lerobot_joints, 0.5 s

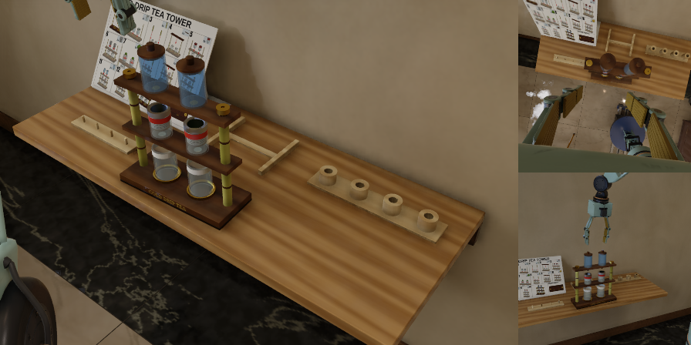R joints -27 21 105 -9 47 44, 695 295 493, 17 -4 -98, -21 -98 0, 110. Torso joints 162. Base. Camera -164 -387 957, 72 30 -63, 39 -92 0
{"j1.pos": -26.9, "j2.pos": 20.7, "j3.pos": 104.8, "j4.pos": -8.8, "j5.pos": 47.0, "j6.pos": 44.4, "grip.pos": 62, "t1.pos": 162.1, "forward.pos": 0.0, "left.pos": 0.0, "turn_left.pos": 0.0}

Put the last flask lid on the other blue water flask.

{"done": true}
